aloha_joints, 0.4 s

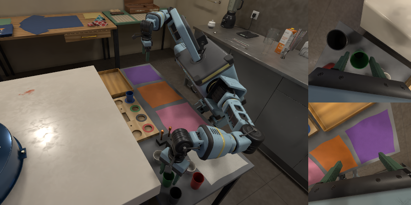R joints 16 134 42 115 133 -85 46, 419 -271 1007, 0 0 -100, 0 -100 0, 110. L joints 145 79 -100 88 85 -90 42, 515 579 869, 16 12 -98, 55 -84 -1, 60. Torso joints 263. Base. Camera 726 918 1604, -25 -72 -65, -96 27 7
[2.532, 1.381, -1.752, 1.542, 1.485, -1.577, 0.728, 0.55, 0.285, 2.335, 0.727, 2.006, 2.319, -1.480, 0.810, 1.00, 0.263, 0.000, 0.000, 0.000]

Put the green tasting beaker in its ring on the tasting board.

[2.500, 1.388, -1.757, 1.552, 1.479, -1.538, 0.734, 0.54, 0.285, 2.335, 0.727, 2.006, 2.319, -1.480, 0.810, 1.00, 0.263, 0.000, 0.000, 0.000]
